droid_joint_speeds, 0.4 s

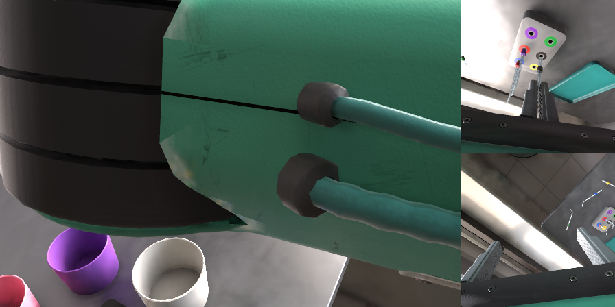R joints 110 10 -90 82 109 -97 73, 577 44 381, 0 0 -100, 0 100 0, 110. L joints 97 52 -119 87 90 -37 10, 726 350 98, 45 -21 -87, 43 90 0, 3. Torso joints 696. Camera 208 569 479, 76 -22 -62, -35 -93 -10

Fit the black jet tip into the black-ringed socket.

[0.00, 0.00, 0.00, 0.00, 0.00, 0.00, 0.00, 0.00, -0.02, -0.01, 0.00, -0.02, -0.01, 0.02, 0.00, 1.00, 0.000]
